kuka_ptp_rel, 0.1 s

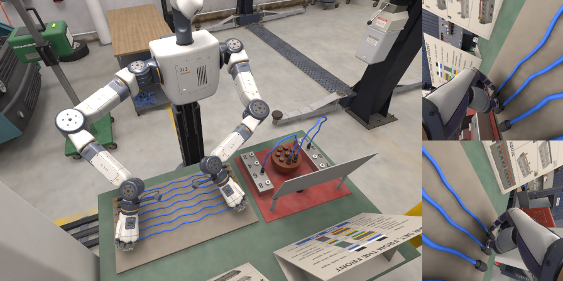R joints 81 63 -111 91 31 -56 55, 588 -488 27, -4 -50 -87, 100 -9 0, 11, tips 15 28 124, 15 65 125, 6 43 74, -10 40 66, -21 39 59. L joints 65 -4 -86 63 19 -89 54, 631 -25 27, 5 50 -86, -100 9 -1, 11, tips 15 -29 124, 15 -66 126, 7 -44 74, -10 -40 66, -21 -39 59. Torso joints 788. Base. Camera 1010 -290 902, -63 26 -73, 41 91 -4

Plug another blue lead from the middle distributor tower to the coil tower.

R: GRIP(11.4)
